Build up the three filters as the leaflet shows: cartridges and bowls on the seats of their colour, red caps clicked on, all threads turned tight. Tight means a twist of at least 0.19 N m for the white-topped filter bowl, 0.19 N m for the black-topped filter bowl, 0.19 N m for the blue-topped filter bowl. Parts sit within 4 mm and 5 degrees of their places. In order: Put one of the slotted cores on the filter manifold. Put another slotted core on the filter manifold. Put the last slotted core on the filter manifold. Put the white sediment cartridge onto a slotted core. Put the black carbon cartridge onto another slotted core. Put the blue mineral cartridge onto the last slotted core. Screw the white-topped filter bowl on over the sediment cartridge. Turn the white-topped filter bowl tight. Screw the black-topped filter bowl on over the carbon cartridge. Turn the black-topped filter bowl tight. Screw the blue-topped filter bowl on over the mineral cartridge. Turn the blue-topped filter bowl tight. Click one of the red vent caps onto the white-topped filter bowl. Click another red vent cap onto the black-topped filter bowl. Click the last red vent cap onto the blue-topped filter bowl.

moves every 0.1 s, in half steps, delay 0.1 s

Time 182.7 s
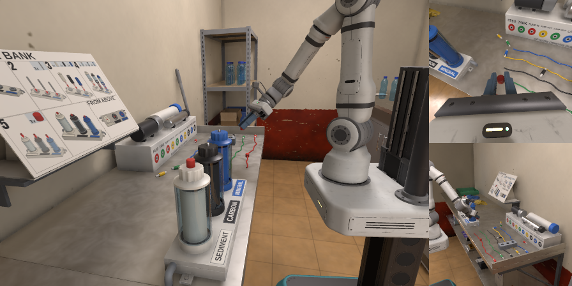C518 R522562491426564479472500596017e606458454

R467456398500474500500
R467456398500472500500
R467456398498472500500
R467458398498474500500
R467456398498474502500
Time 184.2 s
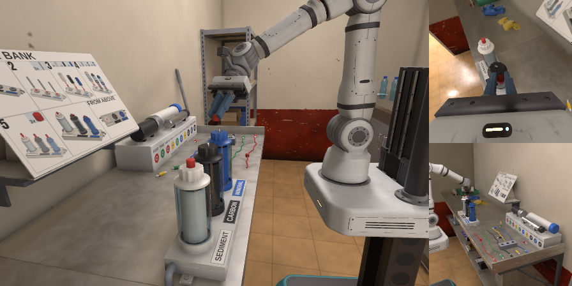C518 R496533409458565436416500554017e607458448

R477494428498482500500
R484498454498488500500
R492498478
hold
hold
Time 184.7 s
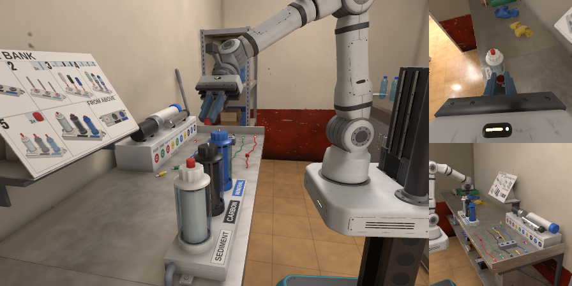C518 R492532395467565431410500544017e597459447

hold
hold
R498512500
R498526502
R496540502
R496544502
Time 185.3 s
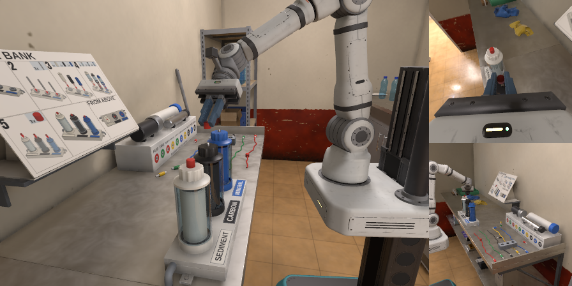C518 R492536395466564431410500544017e596459447

R498536502
R500526502
R500520502
R498518500
R500516500
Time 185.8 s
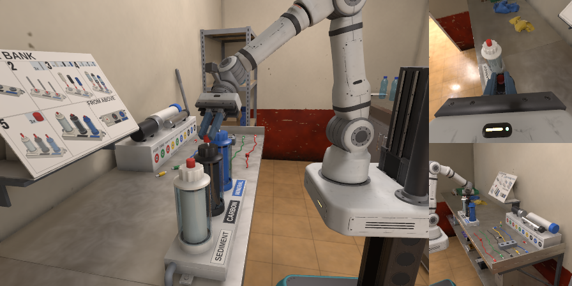C518 R491544395467565431410500544017e591459446

R500516500
R498518500
R498514500502500500500
R498520500504500498500
R498526502
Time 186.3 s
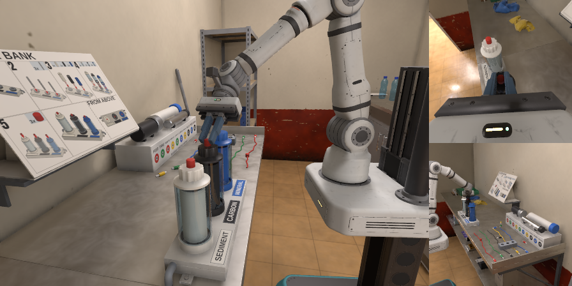C518 R492546395466564431410500544017e589460446

R498532502506500496500
R498538502
hold
hold
R498532500508502494500
